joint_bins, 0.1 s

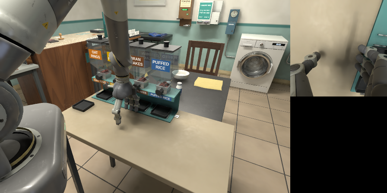R joints -27 42 22 113 -39 36 19, 406 355 46, 0 0 -100, 74 67 0, 103, tips 0 -65 176, 30 62 178, 0 62 178, -30 63 178. Torso joints 756. Base. Camera 224 -300 512, 35 80 -48, 91 -40 0

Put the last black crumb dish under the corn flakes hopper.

125 127 133 129 123 130 117 174 128 128 128 128 128 128 128 128 128 128 128 128 128 128 128 128
